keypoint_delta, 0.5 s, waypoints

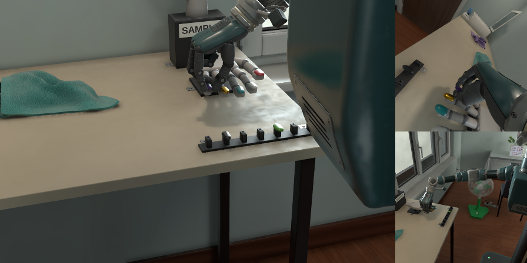R 10 462 1099, -15 99 0, -96 -14 -23, 2, tips 19 31 124, 21 54 125, 5 43 113, -9 33 67, -20 34 60. Base. Camera 534, -1 46 89, 100 2 0

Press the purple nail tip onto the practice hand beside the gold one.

R495512498510500501502500499t493503501i499498500m499514509r500500500l501500500 B500500500
